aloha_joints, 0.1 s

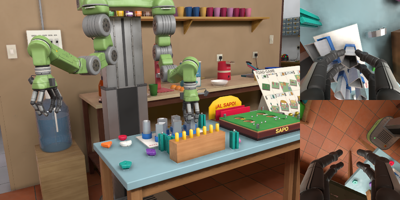R joints 50 -22 88 49 117 152 -58, 337 -502 1000, 0 0 -100, -58 82 0, 34, tips 19 -25 146, 18 25 146, -18 25 146, -18 -25 146. L joints -12 -22 57 72 128 137 -58, 440 121 884, 0 1 -100, 95 -32 0, 22, tips 19 19 146, 18 -19 146, -18 -17 146, -18 17 146. Torso joints 767. Base. Camera 1460 -588 1236, -88 43 -20, 45 89 -5
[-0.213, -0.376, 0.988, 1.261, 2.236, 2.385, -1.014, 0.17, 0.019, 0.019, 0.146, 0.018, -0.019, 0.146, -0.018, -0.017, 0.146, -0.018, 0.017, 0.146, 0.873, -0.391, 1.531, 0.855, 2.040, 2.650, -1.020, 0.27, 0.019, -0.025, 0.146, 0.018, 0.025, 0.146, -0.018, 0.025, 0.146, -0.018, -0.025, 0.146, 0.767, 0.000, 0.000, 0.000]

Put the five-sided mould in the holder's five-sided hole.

[-0.213, -0.370, 0.974, 1.260, 2.246, 2.372, -1.003, 0.05, 0.019, 0.015, 0.144, 0.018, -0.013, 0.144, -0.018, -0.013, 0.144, -0.018, 0.012, 0.144, 0.873, -0.390, 1.530, 0.854, 2.040, 2.650, -1.020, 0.27, 0.019, -0.025, 0.146, 0.018, 0.025, 0.146, -0.018, 0.025, 0.146, -0.018, -0.025, 0.146, 0.767, 0.000, 0.000, 0.000]
